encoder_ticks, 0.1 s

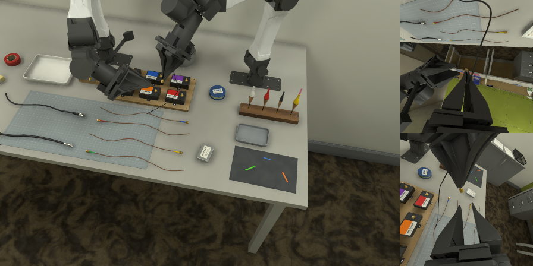R joints 18 2 111 35 38 89, 347 -36 205, 7 85 -52, 78 27 56, 24. L joints 54 -8 103 37 109 22, 316 12 214, 67 -39 -63, 43 90 -9, 3. Camera 1002 211 928, -57 -7 -82, -18 98 4
2255,2068,3309,2443,2485,3057,24,2663,1954,3218,2472,3283,2301,3

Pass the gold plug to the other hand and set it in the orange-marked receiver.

2182,2062,3309,2463,2476,3030,24,2669,2000,3184,2533,3264,2428,0
